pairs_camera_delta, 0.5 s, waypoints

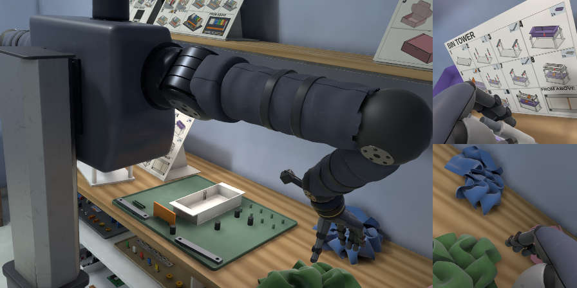R 263 244 928, -8 95 31, 78 -14 61, 96, tips 15 -12 123, 21 106 124, 4 106 125, -13 107 122, -28 104 102. L -310 -67 1501, -7 93 37, -19 35 -92, 9, tips 15 -36 124, 24 -60 125, 6 -60 125, -10 -43 56, -22 -42 51. Base. Camera 653, 8 -95 -31

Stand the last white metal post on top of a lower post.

R: position x=+0 y=+0 z=+0 | L: position x=-12 y=+3 z=+7 rotation rx=-0.1 ry=-1.5 rz=-0.3 grip=-9 thumb thumb_x=+0 thumb_y=-15 thumb_z=-5 index index_x=-1 index_y=+8 index_z=-3 middle middle_x=+0 middle_y=+7 middle_z=-3 ring ring_x=-1 ring_y=+0 ring_z=+0 little little_x=+1 little_y=+1 little_z=+0 | base forward=+0 left=+0 turn_left=+0.0
